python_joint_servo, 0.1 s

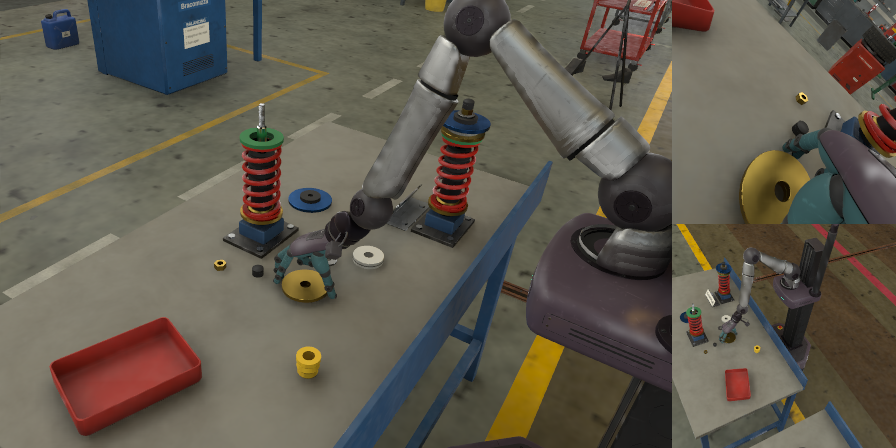R joints 5 60 18 105 23 -22 -35, 565 107 756, 0 0 -100, 98 18 0, 96, tips 15 -13 123, 24 106 124, 6 106 125, -10 41 63, -22 40 56. Torso joints 695. Base. Camera 65 869 1502, 42 -72 -55, -84 -54 7
arm.servo_j([0.080, 1.041, 0.307, 1.831, 0.408, -0.389, -0.617])
arm.gripper.move(0.096)
arm.move_thumb(0.015, -0.013, 0.123)
arm.move_index(0.024, 0.106, 0.124)
arm.move_middle(0.006, 0.106, 0.125)
arm.move_ring(-0.010, 0.041, 0.063)
arm.move_little(-0.022, 0.040, 0.056)
torso.move(0.695)
base.move(0.000, 0.000, 0.000)

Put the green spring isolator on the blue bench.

arm.move_thumb(0.016, -0.013, 0.123)
arm.move_index(0.024, 0.105, 0.124)
arm.move_ring(-0.010, 0.041, 0.065)
arm.move_little(-0.021, 0.040, 0.059)
